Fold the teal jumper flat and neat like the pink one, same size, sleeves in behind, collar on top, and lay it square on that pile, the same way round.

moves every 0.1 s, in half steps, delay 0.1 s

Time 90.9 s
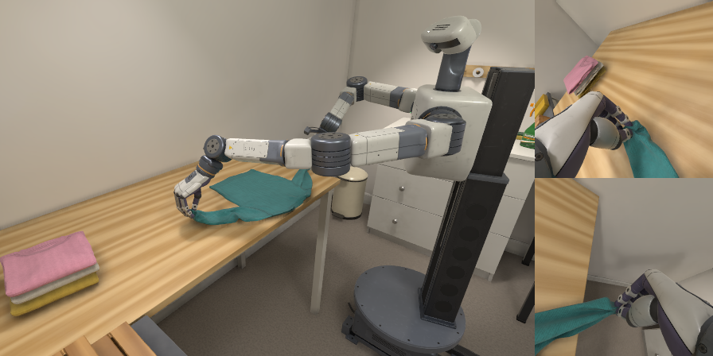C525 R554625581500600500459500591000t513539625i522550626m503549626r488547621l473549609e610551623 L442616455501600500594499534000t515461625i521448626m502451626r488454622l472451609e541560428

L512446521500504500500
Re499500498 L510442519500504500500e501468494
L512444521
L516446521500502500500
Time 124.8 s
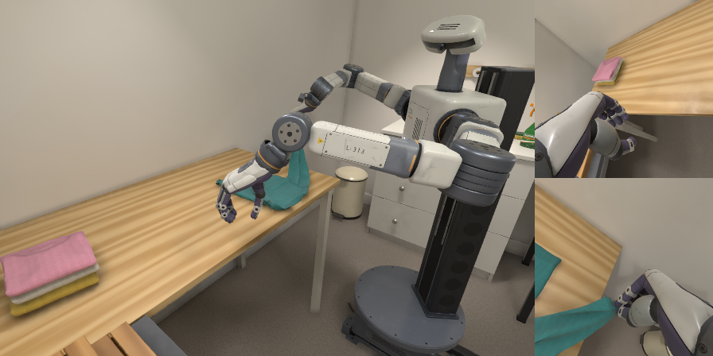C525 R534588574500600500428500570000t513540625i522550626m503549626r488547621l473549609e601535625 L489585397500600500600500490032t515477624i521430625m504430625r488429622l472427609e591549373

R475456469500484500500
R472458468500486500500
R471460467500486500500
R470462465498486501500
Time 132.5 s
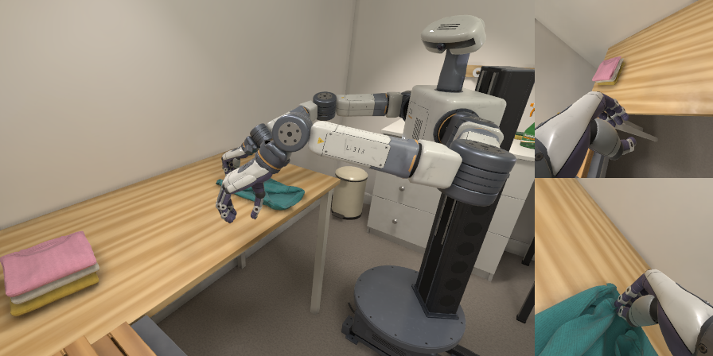C525 R464624528485599503404485524000t513541624i522550626m502548626r488547621l473549609e562560568 L489585397500600500600500490032t515477624i521430625m504430625r488429622l472427609e591549372

R499508498t503501497i499506499m500511500r499514501l498514501
R499506498t502486500i500515500m501514500r500518501l499518500
Rt502482501i499516499m501517500r500513500l500514500
Rt501484502i499513500m501511500r500509499l501506499
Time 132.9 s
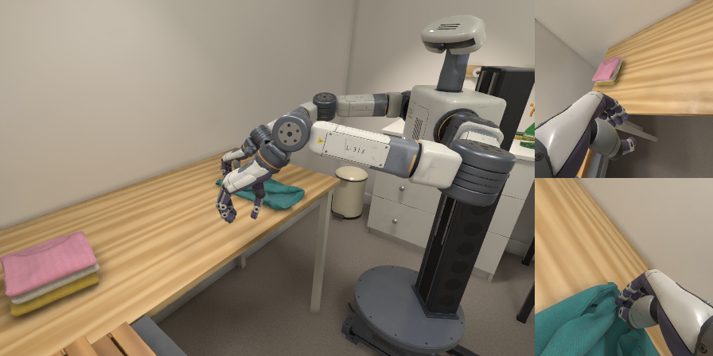C525 R464625528485599503404485524009t515535623i522560625m503560626r487562622l471564610e562561567 L489585397500600500600500490032t515477624i521430625m504430625r488429622l472427609e591549372

R501498502t500494501i499505500m500505500l501504499
R501496502t500499500r500503500
R500490500t500501500i500499500
R499484498
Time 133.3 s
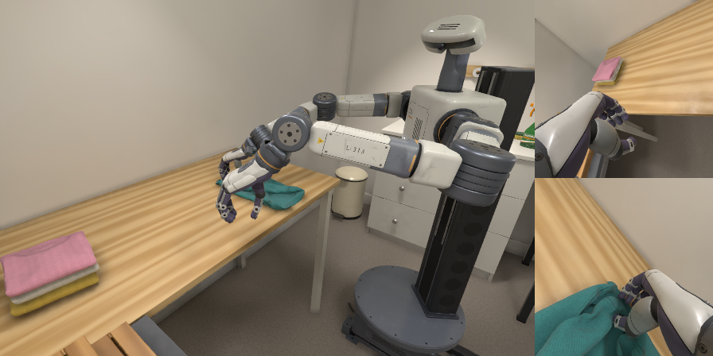C525 R464624528485599504404485524027t515525624i521568625m504568626r487568621l472570609e562561568 L489585397500600500600500490032t515477624i521430625m504430625r488429622l472427609e591549372

R500474500
R502464503500502500500
R506460506499506498500
R509462511499510496500
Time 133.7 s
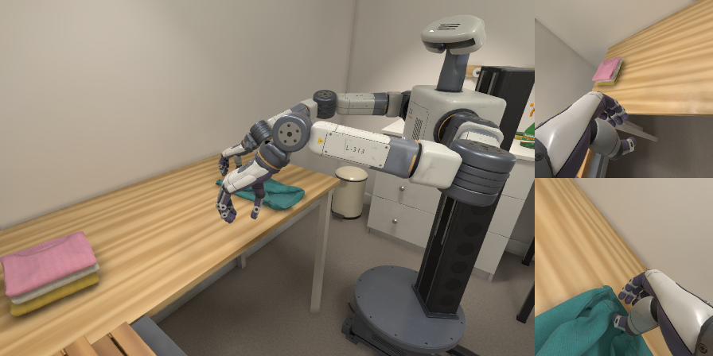C525 R464618528485599504404485525027t515526624i521568625m504568626r487568621l472570609e562557569 L489585397500600500600500490032t515477624i521430625m504430625r488429622l472427609e591549372

R522474526497518492500
R535484542495528489500
R549492556494534487500
R555494562494534487500
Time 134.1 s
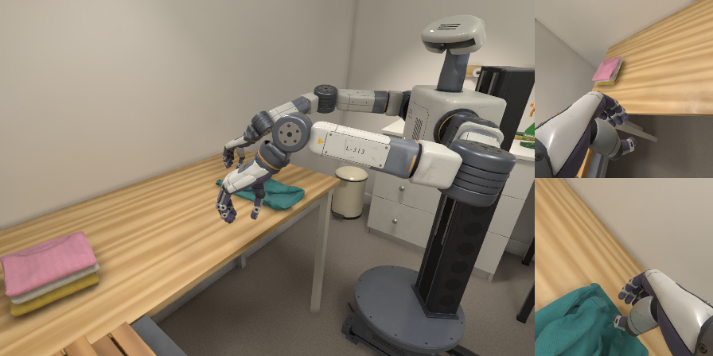C525 R470613535492600503409492541027t515526624i521568625m504568626r487568621l472570609e563552576 L489585397500600500600500490032t515477624i521430625m504430625r488429622l472427609e591549373

R554500563495532489500
R548508557496528491500
R543524551498524494500
R538538542501520497500
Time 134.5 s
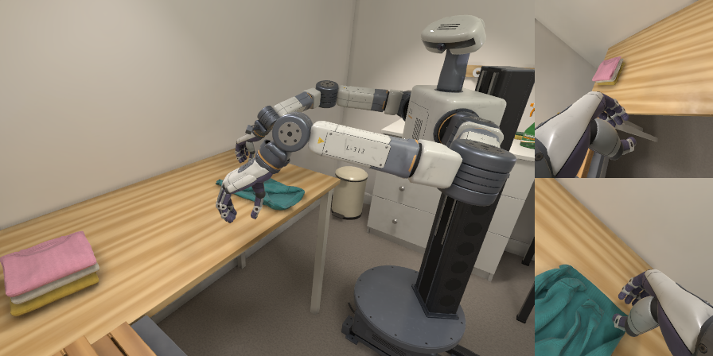C525 R482614548499600500420499560027t515526624i521568625m504568626r487568621l472570609e567551586 L489585397500600500600500490032t515477624i521430625m504430625r488429622l472427609e591549372

R529542533502514499500
R519534526500510500500
R512520514499506498500
hold
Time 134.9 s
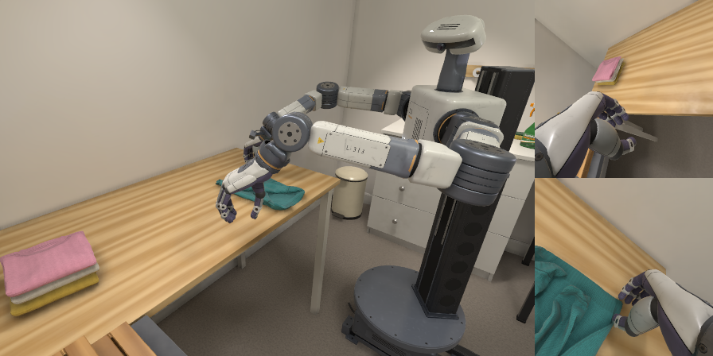C525 R488622555499600500427499568027t515526624i521568625m504568626r487568621l472570609e568553591 L489585397500600500600500490032t515477624i521430625m504430625r488429622l472427609e591549372

hold
hold
R499504498
R501514497
R503522498
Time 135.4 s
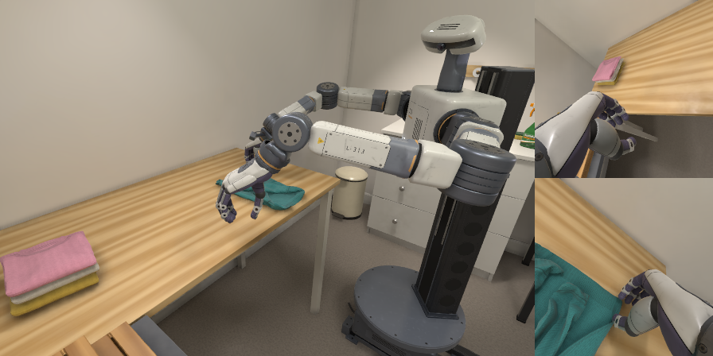C525 R488623555500600500427500568027t515526624i521568625m504568626r487568621l472570609e568554590 L489585397500600500600500490032t515477624i521430625m504430625r488429622l472427609e591549372

R502524499
R500520500
R500512500
R500508500
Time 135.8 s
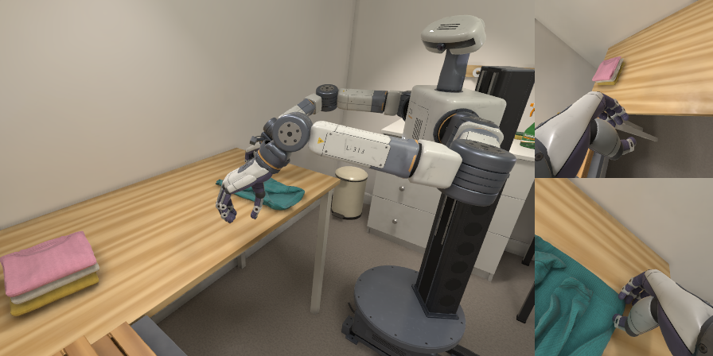C525 R488626554500600500427500568027t514526624i521568625m504568626r487568621l472570609e568556590 L489585397500600500600500490032t515477624i521430625m504430625r488429622l472427609e591549372

hold
Rt501500500
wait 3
Rt501504500i500496500m500494499r500495500l500495500
hold
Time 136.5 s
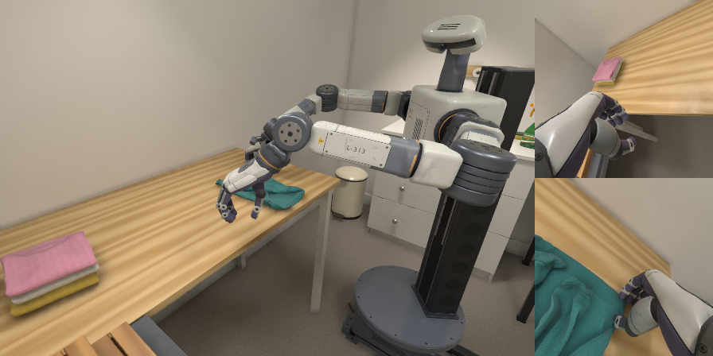C525 R488627554500600500427500568025t514527624i521567625m504566625r487567622l472569609e568556590 L489585397500600500600500490032t515477624i521430625m504430625r488429622l472427609e591549372

R501506502i500496500m500495500r500495500l500495500
Rt501504500i500496500m500496500r500495500l500495500
Rt501504500i500496500m500496500r500495500l500495500
Rt501504500i500495500m500495500r500495500l501495500
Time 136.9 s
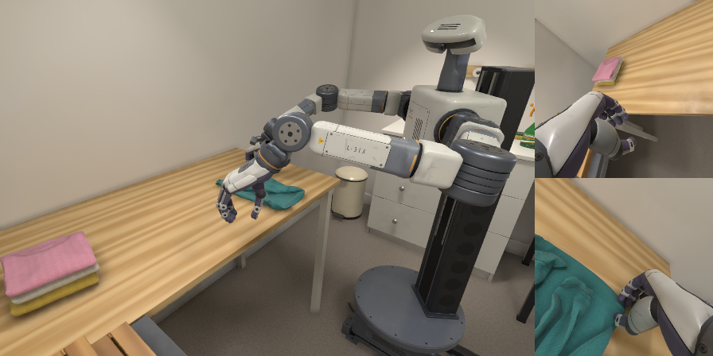C525 R488626554500600500427500568016t514529624i521561625m504560625r487560622l472562609e568556590 L489585397500600500600500490032t515477624i521430625m504430625r488429622l472427609e591549372

Rt501505500i500495500m500495500r500495500l501495500
Rt500505500i500495500m500495500r500495500l500495500
Rt500506500i500495500m500495500r500495500l500495500
Rt500506500i500495500m500495500r500495500l500495500
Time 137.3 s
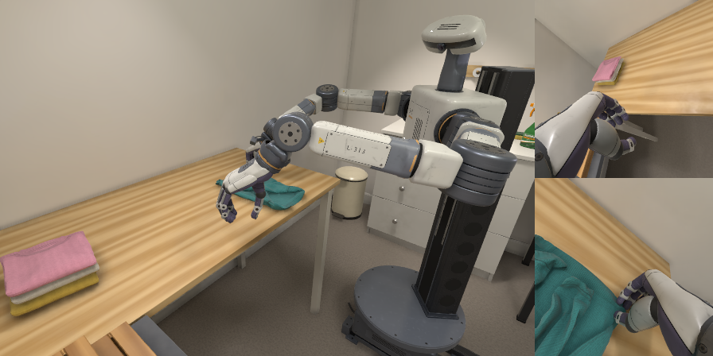C525 R488626554500600500427500568007t514533625i521556626m504553625r487554622l472556609e568556590 L489585397500600500600500490032t515477624i521430625m504430625r488429622l472427609e591549372

Rt501507500i500494500m500495500r500495500l500495500
Rt501508499i500494499m500495500r500495500l500495500
Rt501503499i500494498r500496500
Rt502517495i499491497m501495498
